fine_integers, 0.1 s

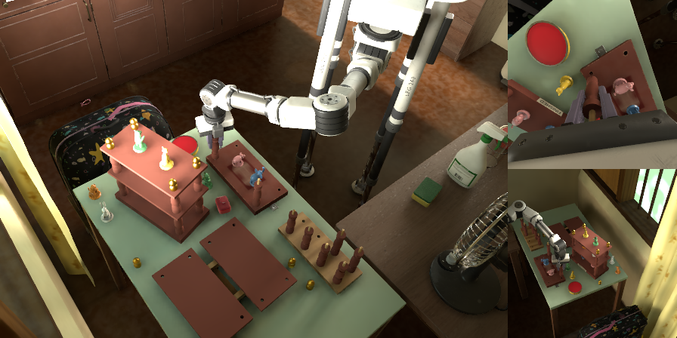R 540 -401 117, -1 0 -100, -64 77 1, 24. Base. Camera 1466 -3 1276, -59 -17 -79, -33 94 5
53964,-40066,11653,10563,-29483,-33,2429,0,0,0

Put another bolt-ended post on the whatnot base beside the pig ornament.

53519,-40316,11553,10566,-29481,-34,19,0,1,0
